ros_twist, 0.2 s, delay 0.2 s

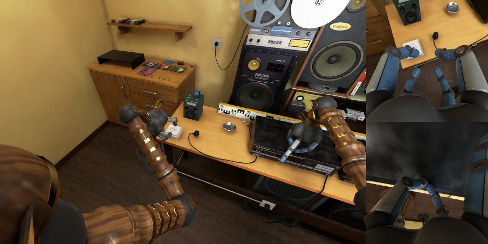R 884 -305 115, 0 -1 -100, -51 -86 1, 5, tips 0 -12 178, 140 0 163, -2 12 179, -144 0 159. L 701 366 197, 66 -24 -71, 23 -84 50, 62, tips 0 41 179, 40 0 178, 0 -40 179, -41 0 179. Camera 116 32 814, 69 29 -66, 39 -92 0

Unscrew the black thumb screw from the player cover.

right_twist: {linear: {x: -0.003, y: 0.000, z: -0.002}, angular: {x: 0.01, y: -0.01, z: 1.82}}
right_gripper: {position: 0.000}
right_thumb: {thumb_x: 0.000, thumb_y: 0.000, thumb_z: 0.000}
right_index: {index_x: -0.026, index_y: 0.000, index_z: 0.015}
right_middle: {middle_x: 0.000, middle_y: 0.000, middle_z: 0.000}
right_ring: {ring_x: 0.020, ring_y: 0.000, ring_z: 0.013}
left_twist: {linear: {x: 0.000, y: 0.000, z: 0.000}, angular: {x: 0.00, y: 0.00, z: 0.00}}
left_gripper: {position: 0.062}
left_thumb: {thumb_x: 0.000, thumb_y: 0.000, thumb_z: 0.000}
left_index: {index_x: 0.000, index_y: 0.000, index_z: 0.000}
left_middle: {middle_x: 0.000, middle_y: 0.000, middle_z: 0.000}
left_ring: {ring_x: 0.000, ring_y: 0.000, ring_z: 0.000}
